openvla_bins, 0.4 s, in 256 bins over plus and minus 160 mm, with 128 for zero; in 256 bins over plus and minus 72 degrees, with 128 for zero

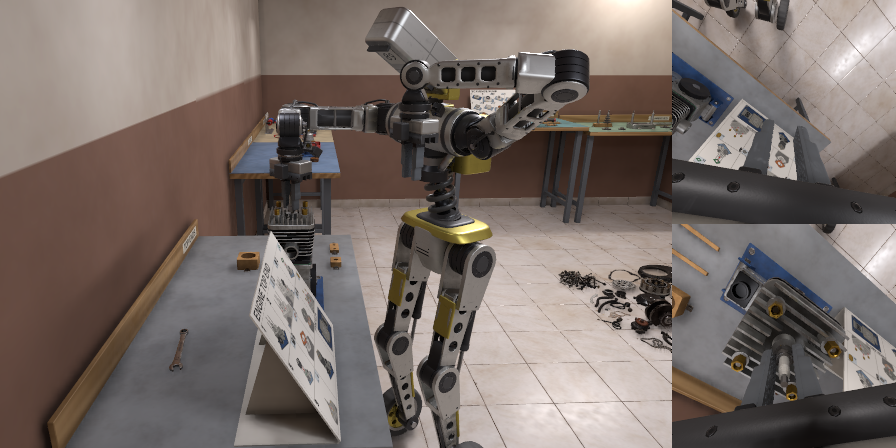R -119 -53 1364, 0 95 31, 78 20 -60, 20. L 167 -112 1129, 0 95 31, 50 27 -82, 24. Base. Camera 1431, 0 -95 -32

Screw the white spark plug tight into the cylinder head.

128 129 128 128 165 139 32 128 128 128 128 128 128 55 128 128 128
